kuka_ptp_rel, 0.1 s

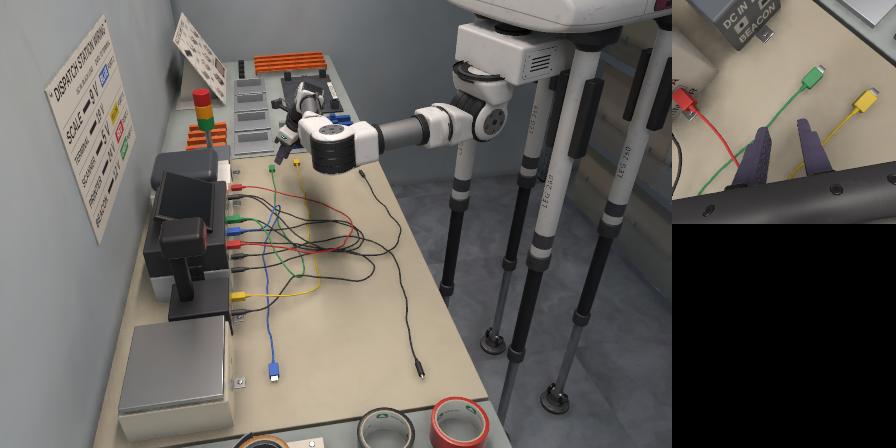R joints -1 89 94 115 -64 -74 -64, 546 -452 906, 27 -36 -89, -81 -59 0, 30. Torso joints 657. Base. Camera 1072 865 1649, -38 -72 -57, -88 48 -2

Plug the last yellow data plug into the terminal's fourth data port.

PTP_REL {A1 0.43, A2 -0.25, A3 -0.19, A4 0.17, A5 -0.95, A6 1.05, A7 3.35}
